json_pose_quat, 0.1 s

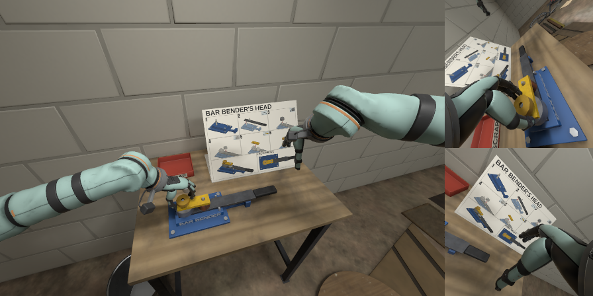R 526 -200 244, 0 0 -100, 100 0 0, 81, tips 13 -10 103, 18 89 104, 3 90 105. L 478 122 97, 0 2 -100, -60 80 1, 47, tips 13 -10 104, 18 -70 105, 3 -70 106. Base. Camera 158 -1 549, 79 -1 -61, -1 -100 0
{"right": {"position": [0.526, -0.200, 0.244], "rotation": [0.001, -0.707, -0.707, 0.000], "gripper": 0.081, "thumb": [0.013, -0.010, 0.103], "index": [0.018, 0.089, 0.104], "middle": [0.003, 0.090, 0.105]}, "left": {"position": [0.478, 0.122, 0.097], "rotation": [0.003, -0.314, 0.950, 0.007], "gripper": 0.047, "thumb": [0.013, -0.010, 0.104], "index": [0.018, -0.070, 0.105], "middle": [0.003, -0.070, 0.106]}, "base": [0.000, 0.000, 0.000]}

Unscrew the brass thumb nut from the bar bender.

{"right": {"rotation": [0.001, -0.707, -0.707, 0.001]}, "left": {"position": [0.480, 0.122, 0.097], "rotation": [0.000, -0.083, 0.997, 0.003], "index": [0.018, -0.069, 0.105], "middle": [0.004, -0.069, 0.106]}}
